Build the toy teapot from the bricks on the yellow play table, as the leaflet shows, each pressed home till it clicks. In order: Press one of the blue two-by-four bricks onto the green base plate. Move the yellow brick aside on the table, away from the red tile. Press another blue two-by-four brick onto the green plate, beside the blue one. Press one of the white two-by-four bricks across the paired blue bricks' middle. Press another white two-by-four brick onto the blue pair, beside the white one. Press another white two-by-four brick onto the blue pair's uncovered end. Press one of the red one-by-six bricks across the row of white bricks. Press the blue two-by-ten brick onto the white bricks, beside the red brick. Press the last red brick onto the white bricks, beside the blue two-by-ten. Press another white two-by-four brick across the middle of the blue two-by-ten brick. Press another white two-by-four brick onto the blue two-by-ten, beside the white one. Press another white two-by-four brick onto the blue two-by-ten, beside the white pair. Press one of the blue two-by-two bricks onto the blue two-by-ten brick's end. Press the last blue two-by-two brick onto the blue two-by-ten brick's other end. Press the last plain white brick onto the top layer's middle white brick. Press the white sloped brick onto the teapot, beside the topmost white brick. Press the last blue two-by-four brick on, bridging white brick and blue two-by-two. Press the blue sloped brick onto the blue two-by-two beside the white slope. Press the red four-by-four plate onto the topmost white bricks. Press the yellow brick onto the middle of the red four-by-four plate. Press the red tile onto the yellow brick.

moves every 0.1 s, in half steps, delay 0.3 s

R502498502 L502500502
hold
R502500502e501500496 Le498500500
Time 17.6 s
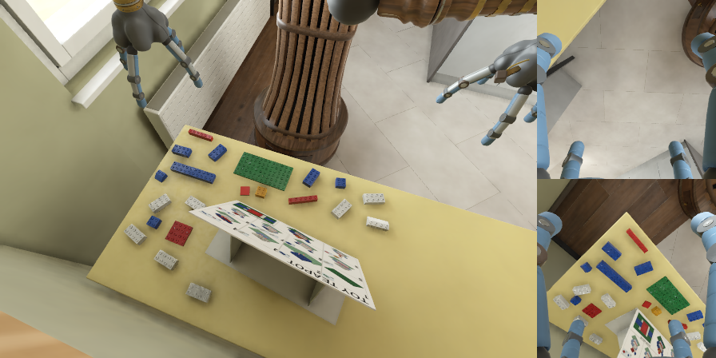C563 R424626394500600500595500469195t500390679i609500679m500609679r391500679e378568487 L643632366500600500405500531195t500610679i610500679m500390679r390500679e542572388

Re501496496 Le498498500
Re501494496 L502502502e498494502
Le498492502
hold
Re501492496 Le497490503
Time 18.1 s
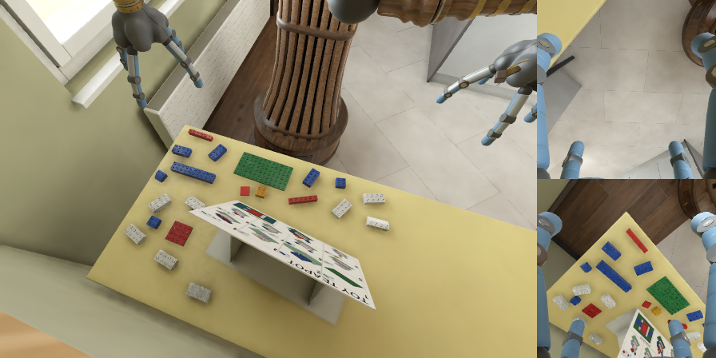C563 R424626394500600500595500469195t500390679i609500679m500609679r391500679e378568487 L643632366500600500405500531195t500610679i610500679m500390679r390500679e542572388

Re501486496 Le497484503
Re501480496 Le497482503
Re501488496 Le498488502
Re501490496 Le499490504
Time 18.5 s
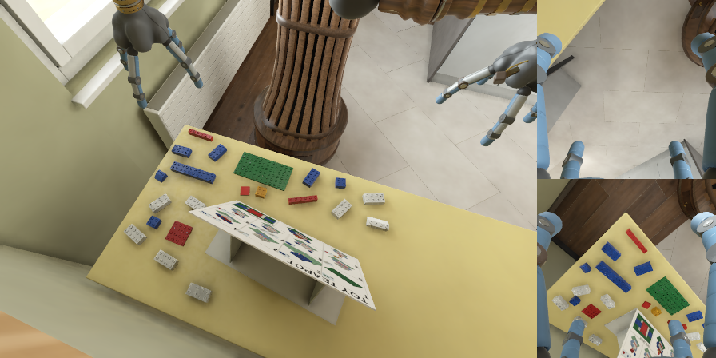C563 R424626394500600500595500469195t500390679i609500679m500609679r391500679e378566487 L643632366500600500405500531195t500610679i610500679m500390679r390500679e542569389

Re503486495 Le499488504
Re503482497 Le499482504
Re503482497 Le499482504
Re503484495 Le499484504
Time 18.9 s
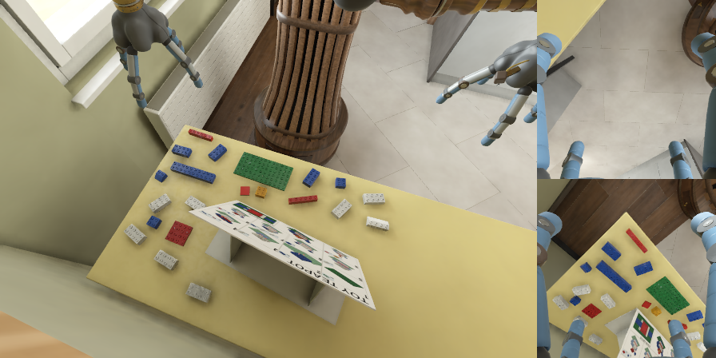C563 R424626394500600500595500469195t500390679i609500679m500609679r391500679e378562487 L643632366500600500405500531195t500610679i610500679m500390679r390500679e542566389

Re503486495 L502498502e498486502
R502496502e503490495 Le498490502
Re503492495 Le498492502
Re503494495 Le498494502
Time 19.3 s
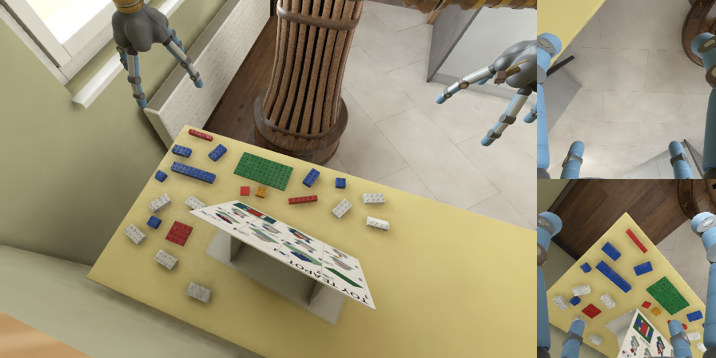C563 R424626394500600500595500469195t500390679i609500679m500609679r391500679e378557488 L643632366500600500405500531195t500610679i610500679m500390679r390500679e542561390

hold
hold
hold
hold
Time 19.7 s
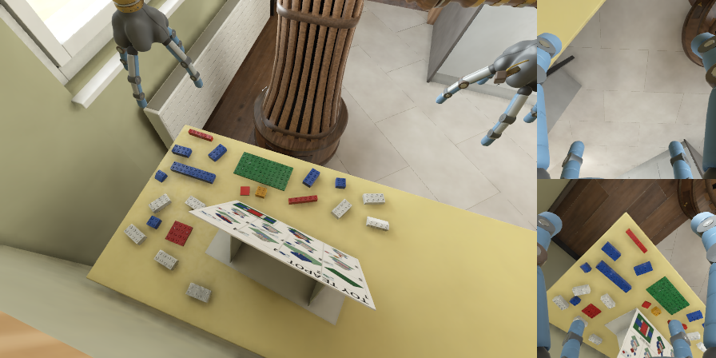C563 R424626394500600500595500469195t500390679i609500679m500609679r391500679e378555488 L643632366500600500405500531195t500610679i610500679m500390679r390500679e542559390

hold
L509502484491504496500t500494500i494500500m500506500r506500500
L516508463484508491500t500489500i489500500m500511500r511500500
L519512450479512488500t500489500i488500500m500512500r512500500
L524516441475514487500t500491500i489500500m500511500r511500500
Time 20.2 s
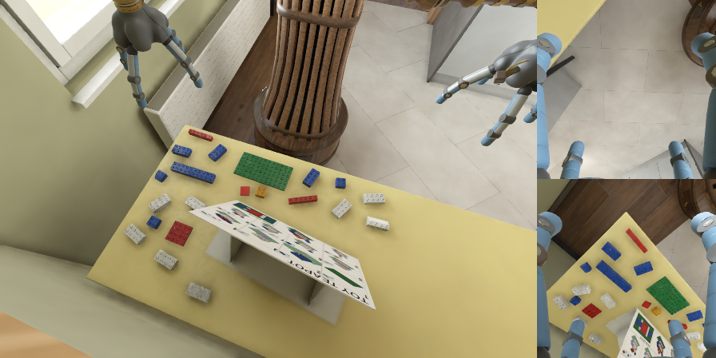C563 R424626394500600500595500469195t500390679i609500679m500609679r391500679e378555488 L643632366501600499405501531195t500610679i610500679m500390679r390500679e542559390

L527518437470516486500t500494500i489500500m500511500r511500500
L528518434468516485500t500495500i489500500m500511500r511500500e498530509
L526516435470516484500t500495500i489500500m500511500r511500500e498530509
L523516439470516484500t500493500i489500500m500511500r511500500
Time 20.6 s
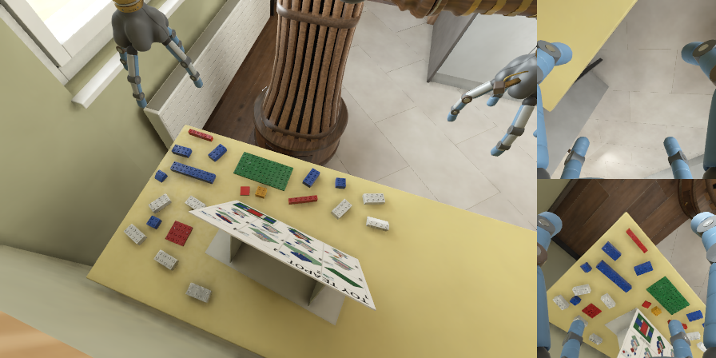C563 R424626394500600500595500469195t500390679i609500679m500609679r391500679e378555488 L647635353508598482409515539172t500596679i595500679m500405679r405500679e541563391

L523514448475514487500t500492500i489500500m500511500r511500500
L519510459479510490500t500491500i489500500m500511500r511500500
L511506477486506493500t500491500i489500500m500512500r512500500
L505502495493502497500t500491500i488500500m500512500r512500500
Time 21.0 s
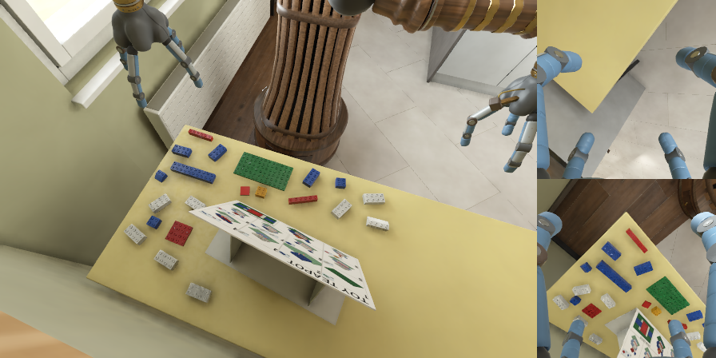C563 R424626394500600500595500469195t500390679i609500679m500609679r391500679e378555488 L653639338515591460417533544151t500589679i582500679m500418679r418500679e542570392

L502500502t500491500i489500500m500511500r511500500
Lt500491500i495500500m500505500r505500500
Lt500491500i496500500m500504500r504500500
Lt500489500
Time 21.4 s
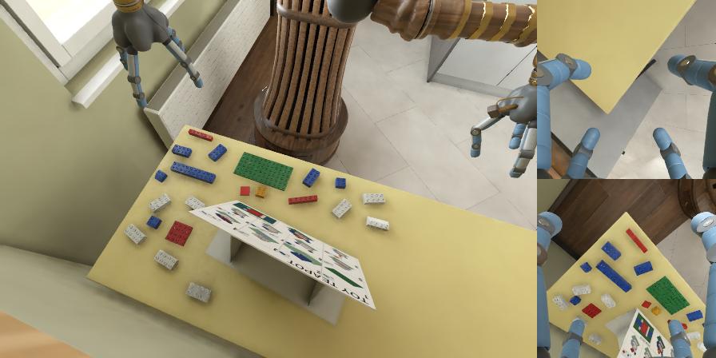C563 R424626394500600500595500469195t500390679i609500679m500609679r391500679e378555488 L655640333517587453420540544126t500578679i569500679m500432679r432500679e543574393

Lt500494499i486500498m500514498r514500498
L504500501t500499500i499500500m500501500r501500500
Lt500497500i498500500m500502500r502500500
Lt500498500i506500501m500494501r494500501
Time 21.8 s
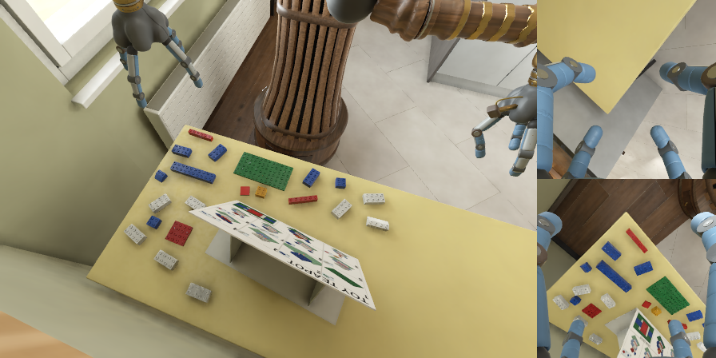C563 R424626394500600500595500469195t500390679i609500679m500609679r391500679e378555488 L655640333517587453420540544109t500566679i564500679m500437679r437500679e543574393

hold
hold
Le501512504
Le504546516
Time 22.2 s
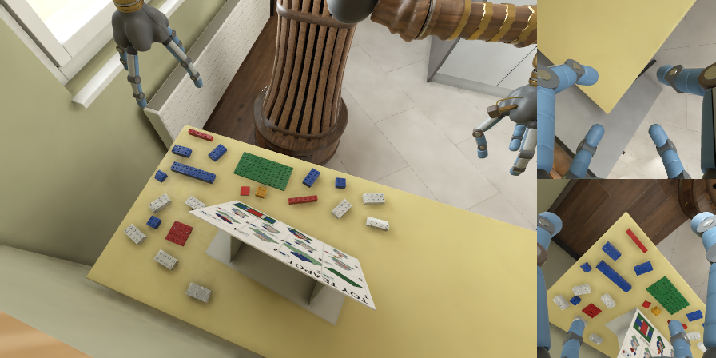C563 R424626394500600500595500469195t500390679i609500679m500609679r391500679e378555488 L655640333517587453420540544104t500563679i561500679m500439679r439500679e543575393

Le508570525
Le510572526
L502500502e514572527
Le519574529
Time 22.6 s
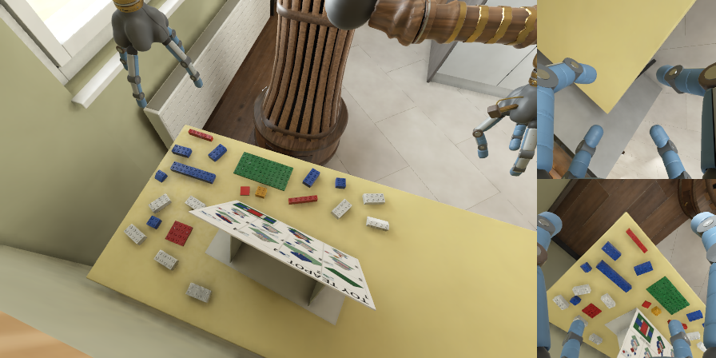C563 R424626394500600500595500469195t500390679i609500679m500609679r391500679e378555488 L655640333517587453420540544105t500563679i563500679m500438679r438500679e544579395

Le523570530
Le526568531
Le529564530
L502500502e531562530
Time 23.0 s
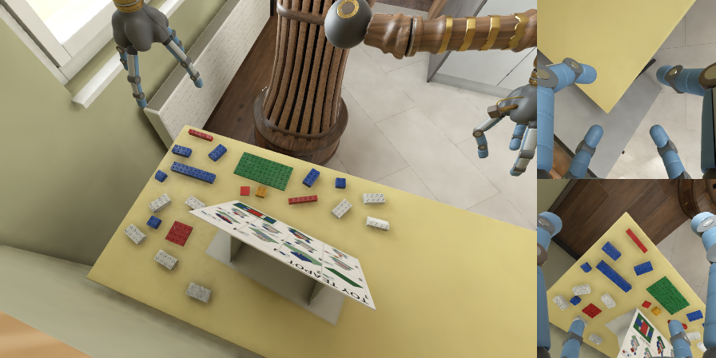C563 R424626394500600500595500469195t500390679i609500679m500609679r391500679e378555488 L655640333517587453420540544105t500563679i563500679m500438679r438500679e547595401

Le535558529
Le538556530
Le540554530
Le542550529
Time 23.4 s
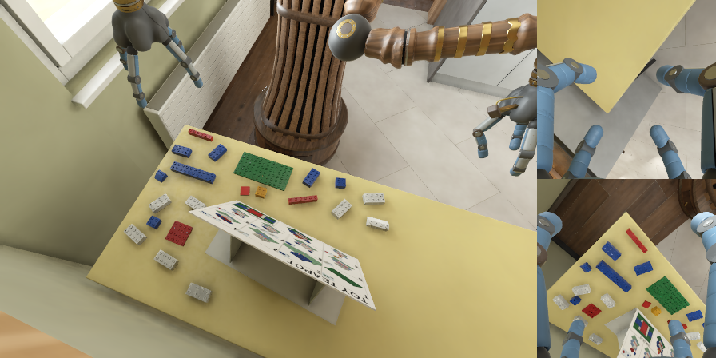C563 R424626394500600500595500469195t500390679i609500679m500609679r391500679e378555488 L655640333517587453420540544105t500563679i563500679m500438679r438500679e553609407

Le542546529
Le544542529
Le544540529
Le543536527
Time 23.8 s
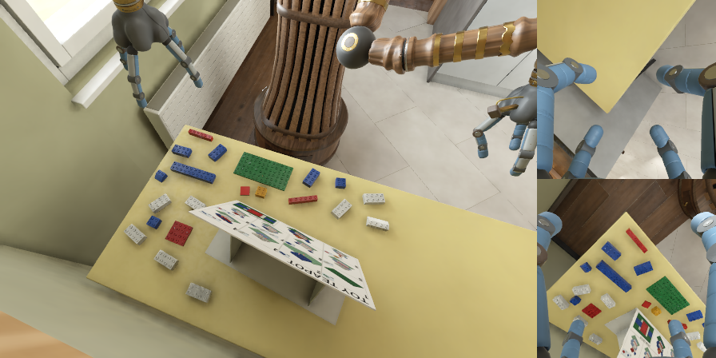C563 R424626394500600500595500469195t500390679i609500679m500609679r391500679e378555488 L655640333517587453420540544105t500563679i563500679m500438679r437500679e562621414

Le545534525
Le545530525
Le543526525
Le542524523
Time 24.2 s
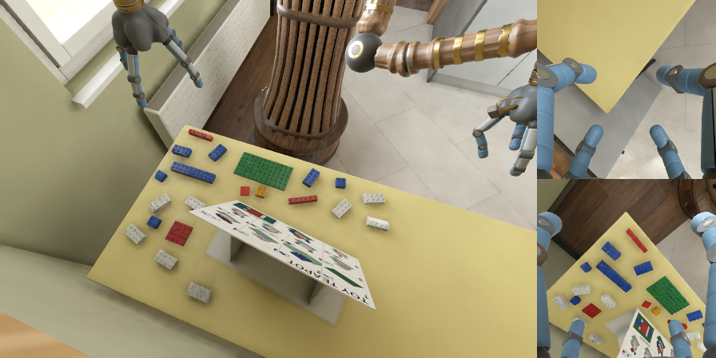C563 R424626394500600500595500469195t500390679i609500679m500609679r391500679e378555488 L655640333517587453420540544105t500563679i563500679m500438679r437500679e571630421

Le542522521
Le539520520
Le539516520
Le537514518
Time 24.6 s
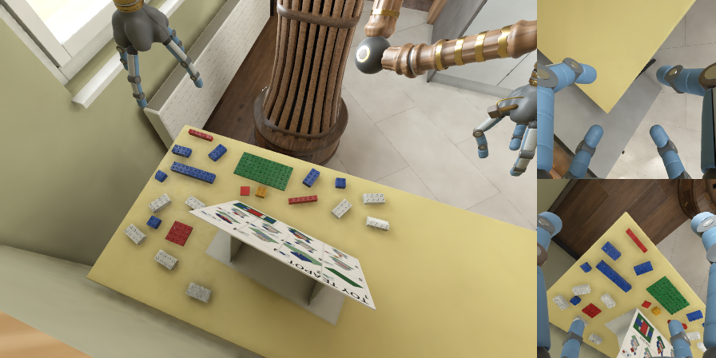C563 R424626394500600500595500469195t500390679i609500679m500609679r391500679e378555488 L655640333517587453420540544105t500563679i563500679m500437679r437500679e581636426

Le535512517
Le534512515
Le534510515
Le532508513
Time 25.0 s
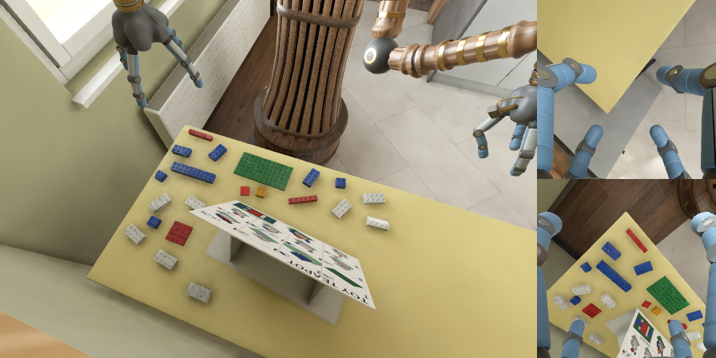C563 R424626394500600500595500469195t500390679i609500679m500609679r391500679e378555488 L655640333517587453420540544105t500563679i563500679m500438679r437500679e590640430

Le530506514
R500498502
hold
hold
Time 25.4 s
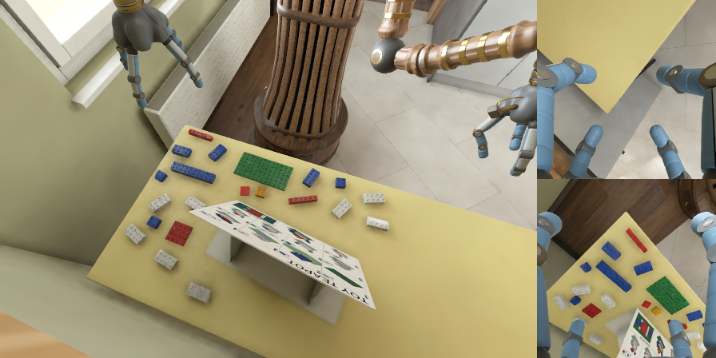C563 R424626394500600500595500469195t500390679i609500679m500609679r391500679e378555488 L655640333517587453420540544105t500563679i563500679m500438679r437500679e597643434

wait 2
L502496502
L502494500e508500498
L502492498498500500500e512500499
L503490495e512500497
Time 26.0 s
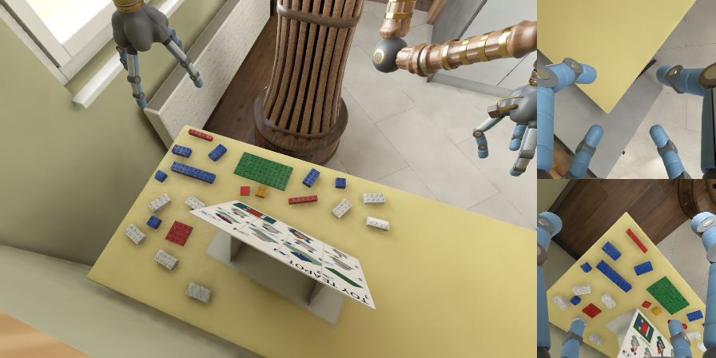C563 R424626394500600500595500469195t500390679i609500679m500609679r391500679e378555488 L655640333517587453420540544105t500563679i563500679m500437679r437500679e599643435

L503486493498500498500e512498497
L503486493496500499500e514498497
L503484493e516498498
L505484493496500499500e520498497
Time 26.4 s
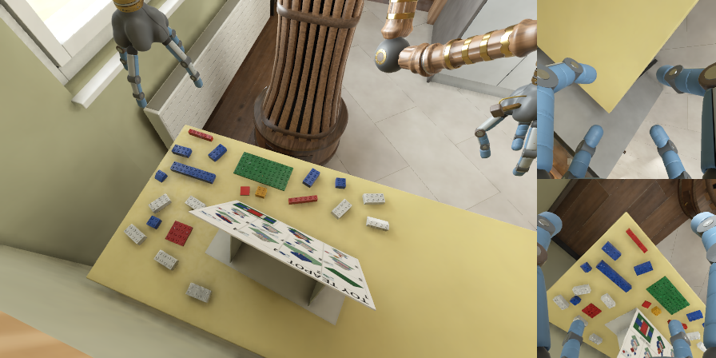C563 R424626394500600500595500469195t500390679i609500679m500609679r391500679e378555488 L655638332517586452420540544105t500563679i563500679m500437679r437500679e602643435

L505484493e522498499
L503484493496500499500e524498499
L503482493e524498499
L505484493496500501500e527496500
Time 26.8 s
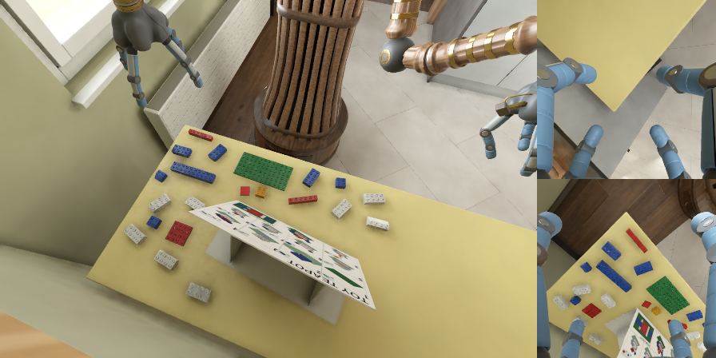C563 R424626394500600500595500469195t500390679i609500679m500609679r391500679e378555488 L656635330518585450420542543105t500563679i563500679m500437679r437500679e605643435

L503486493496502501500e529496502
L503488495e530498504
L503490497498500498500e530498505
L502492500e530498507
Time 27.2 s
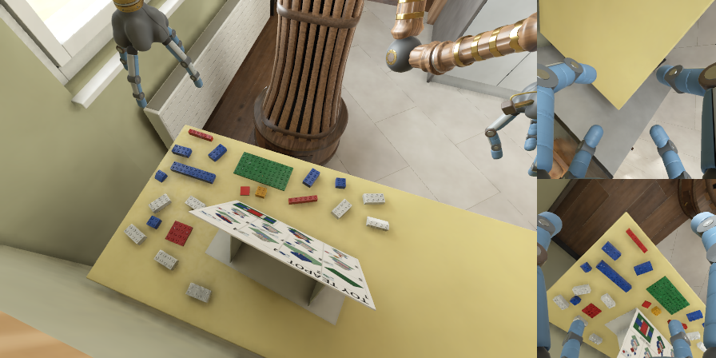C563 R424626394500600500595500469195t500390679i609500679m500609679r391500679e378555488 L656631328519584448420543541105t500563679i563500679m500438679r437500679e611642435

Le528498508
Le529498510
L502502502e531498509
L501504504e529500512
